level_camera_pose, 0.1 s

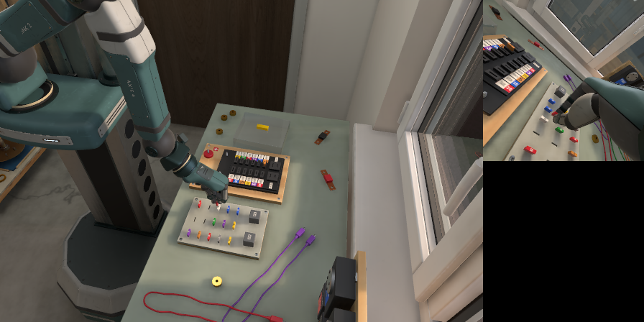R -68 763 565, 8 100 -3, 95 -9 -30, 0, tips 15 36 125, 17 51 125, 7 44 66. Base. Camera 1533, 0 73 68, 100 1 0
R483691391508600497595491470000t500500500i500500500m500500500 B500500500

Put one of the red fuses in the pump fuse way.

R494690385508600497594491468000t501512496i501495497m500500498
